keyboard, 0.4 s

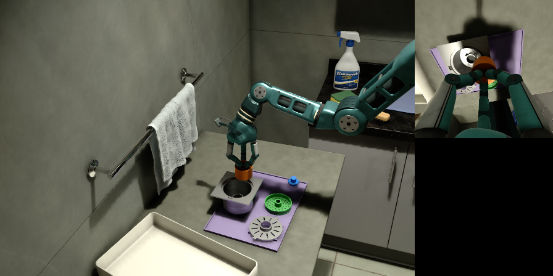R 53 896 1182, 0 100 0, 92 0 40, 8, tips 0 -11 152, 11 6 152, -11 6 152. Camera 1051, -4 56 83, 100 7 0

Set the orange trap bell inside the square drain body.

> a20 f7 s31 x1
